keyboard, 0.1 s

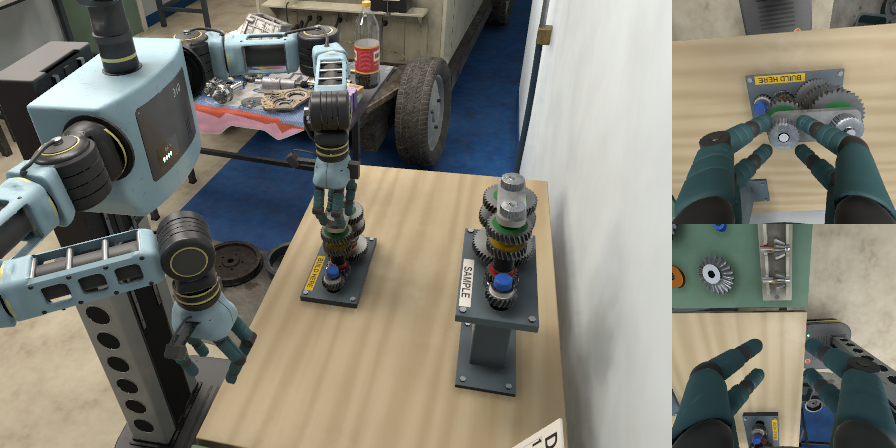R -207 662 559, 0 100 0, -97 0 24, 43, tips 19 -30 131, 19 29 131, -19 30 131, -19 -30 131. L -31 659 912, 0 100 0, 31 0 95, 24, tips 18 21 130, 19 -20 131, -19 -21 131, -19 20 131. Base. Camera 828, -3 60 80, 100 5 0

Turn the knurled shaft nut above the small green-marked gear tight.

-
